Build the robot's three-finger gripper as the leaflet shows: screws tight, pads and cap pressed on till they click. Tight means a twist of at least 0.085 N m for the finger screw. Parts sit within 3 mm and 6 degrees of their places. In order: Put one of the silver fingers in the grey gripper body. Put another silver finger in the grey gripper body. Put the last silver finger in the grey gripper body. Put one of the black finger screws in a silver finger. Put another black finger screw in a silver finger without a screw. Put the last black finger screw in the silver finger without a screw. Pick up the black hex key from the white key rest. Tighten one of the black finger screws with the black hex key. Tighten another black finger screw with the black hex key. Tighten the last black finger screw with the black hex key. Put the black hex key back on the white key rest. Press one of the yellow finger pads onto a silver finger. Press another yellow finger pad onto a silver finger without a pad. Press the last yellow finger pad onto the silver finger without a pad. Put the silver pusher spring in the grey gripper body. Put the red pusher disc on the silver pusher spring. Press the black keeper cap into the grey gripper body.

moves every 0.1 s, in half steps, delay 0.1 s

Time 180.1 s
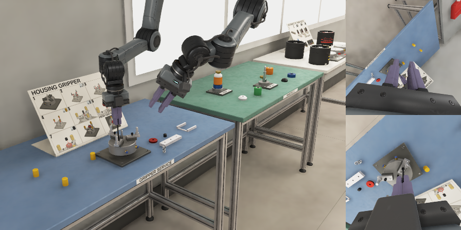C521 R447641595500600501407500464004e477571673 L490597519445582515417445496023e569532577

R500502500500612500500
R500502500500612500500
R502502500500610500500
R502502501500610500500
R502502501500610500500
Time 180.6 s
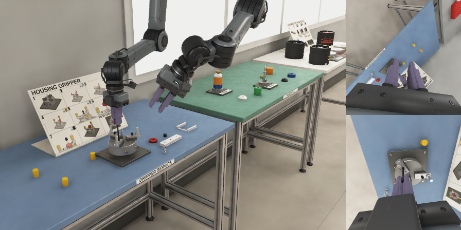C521 R447641595500600501423499564004e484572676 L490597519445582515417445496023e569532577

R500502502500610500500
R500502500500610500500
R502502500500610500500
R502502500500610500500
R502502500500610500500
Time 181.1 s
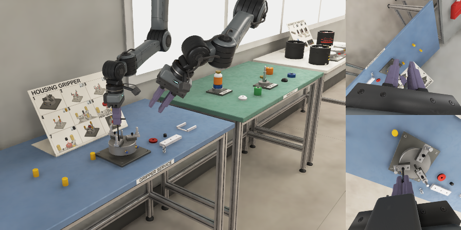C521 R447641595500600501507500600004e488572675 L490597519445582515417445496023e569532577

R500504500500610498500
R500504500500610498500
R502504500500610500500
R502504500500608500500
R502504500500594500500
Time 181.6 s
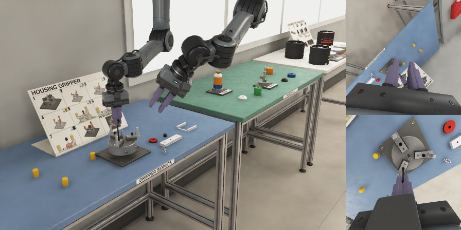C521 R447641595500600500594500534004e491571669 L490597519445582515417445496023e569532577

R502502500500574500500e509496479
R502494500500542500500
R500488500500510500500
R500488500500482500500
R500496500500460500500
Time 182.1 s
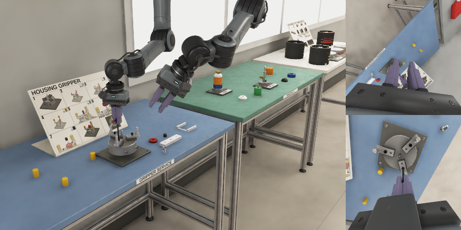C521 R448640595500600500598500478004e492571665 L490597519445582515417445496023e569532577

R500500500500430500500
R500500500500402500500
R500500500500390498500
R498500500500388498500
R498498500500390500500
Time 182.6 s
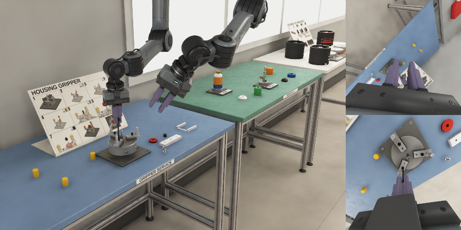C521 R448639595500600501587500550004e489572671 L490597519445582515417445496023e569532577

R500498500500388500500
R500500500500388498500
R500502500500390498500
R500500500500390500500
R498500500500388500500
